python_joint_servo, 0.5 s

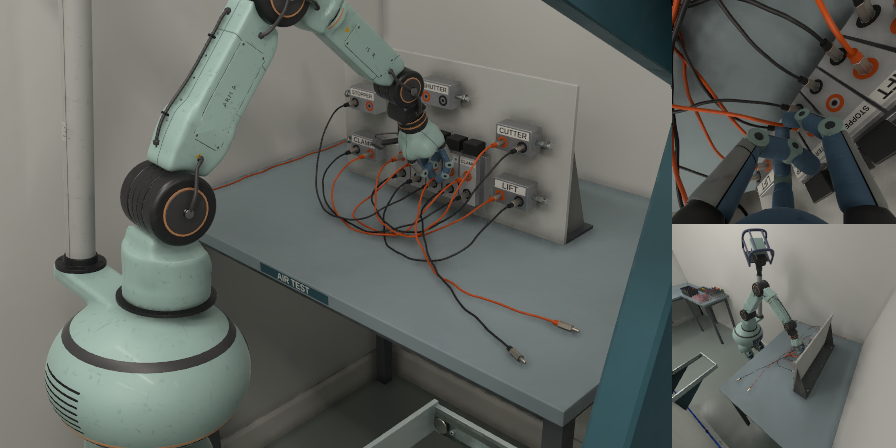R joints 3 23 102 7 20 -10, 585 -24 104, 44 1 -90, 90 2 44, 13, tips 0 28 101, 8 1 143, -8 2 143. Torso joints 249. Base. Camera -644 -1115 778, 59 68 -43, 74 -67 -4
arm.servo_j([0.054, 0.397, 1.777, 0.121, 0.356, -0.182])
arm.gripper.move(0.013)
arm.move_thumb(0.000, 0.028, 0.101)
arm.move_index(0.008, 0.001, 0.143)
arm.move_middle(-0.008, 0.002, 0.143)
torso.move(0.249)
base.move(0.000, 0.000, 0.000)

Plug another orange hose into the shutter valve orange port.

arm.servo_j([0.051, 0.426, 1.719, 0.107, 0.387, -0.165])
arm.move_thumb(0.000, 0.028, 0.100)
arm.move_index(-0.008, -0.002, 0.133)
arm.move_middle(0.008, -0.003, 0.133)
